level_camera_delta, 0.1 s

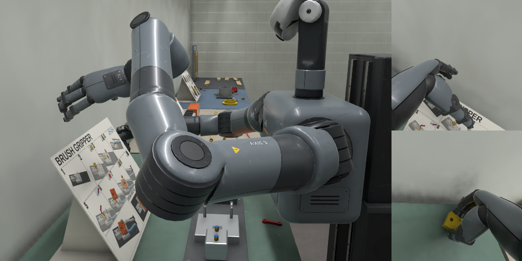R -299 481 1481, 2 100 0, -73 2 69, 33, tips 17 22 123, 26 71 124, 6 71 124, -13 41 58. L -238 135 855, -48 55 68, 80 -4 60, 96, tips 17 13 122, 29 -106 123, 6 -107 125, -18 -107 121. Base. Camera 505, 0 23 97, 100 0 0

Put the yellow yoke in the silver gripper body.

R500467500500500500485t502518495i499491498m500491497r500500500 L500500500 B500500500
